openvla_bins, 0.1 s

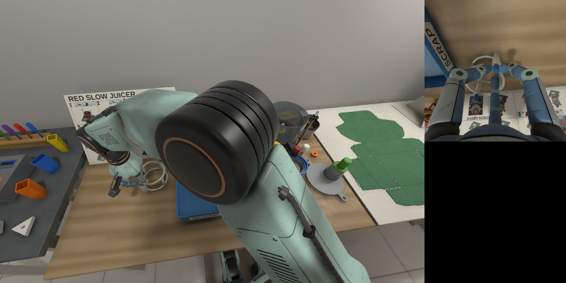R -264 139 589, 0 63 78, -87 -38 30, 18, tips 0 -17 146, 15 8 146, -15 8 146. Base. Head -8 51. Camera 644, 0 -63 -78

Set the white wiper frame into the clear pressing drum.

131 124 126 128 128 128 36 128 129 128 127 128 127 129 128 128 128 128 128 128 128
